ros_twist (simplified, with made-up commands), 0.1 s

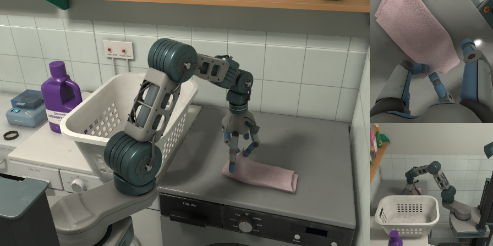R 540 -318 59, -1 -6 -100, 5 100 -6, 3, tips 0 -19 156, 97 0 156, 0 2 156, -101 0 154. Camera -530 -492 811, 81 28 -51, 31 -95 -3

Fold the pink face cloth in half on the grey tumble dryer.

twist: {linear: {x: -0.005, y: -0.023, z: -0.047}, angular: {x: 0.18, y: 0.00, z: 0.00}}
gripper: {position: 0.000}
thumb: {thumb_x: 0.000, thumb_y: 0.000, thumb_z: 0.000}
index: {index_x: 0.000, index_y: 0.000, index_z: 0.000}
middle: {middle_x: 0.000, middle_y: 0.000, middle_z: 0.000}
ring: {ring_x: 0.000, ring_y: 0.000, ring_z: 0.000}
